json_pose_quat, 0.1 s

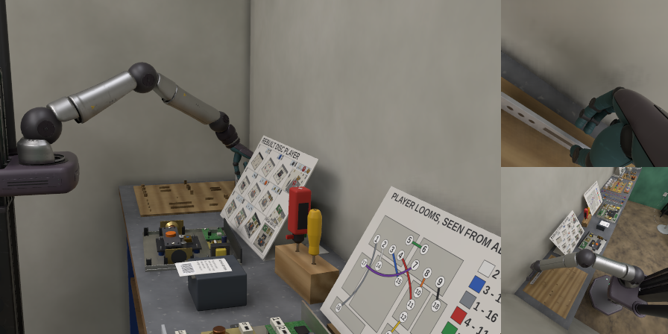R 749 248 890, -6 -1 -100, 100 0 -6, 22, tips 15 28 124, 24 66 126, 7 65 125, -10 40 66, -22 39 60. Base. Camera 230 -1744 1368, 26 94 -21, 97 -26 1
{"arm": {"position": [0.749, 0.248, 0.890], "rotation": [0.019, -0.707, -0.707, 0.023], "gripper": 0.022, "thumb": [0.015, 0.028, 0.124], "index": [0.024, 0.066, 0.126], "middle": [0.007, 0.065, 0.125], "ring": [-0.010, 0.040, 0.066], "little": [-0.022, 0.039, 0.060]}, "base": [0.000, 0.000, 0.000]}

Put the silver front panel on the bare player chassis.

{"arm": {"position": [0.749, 0.247, 0.890], "rotation": [0.019, -0.707, -0.706, 0.023], "thumb": [0.015, 0.028, 0.125], "index": [0.024, 0.065, 0.125], "little": [-0.021, 0.039, 0.060]}}
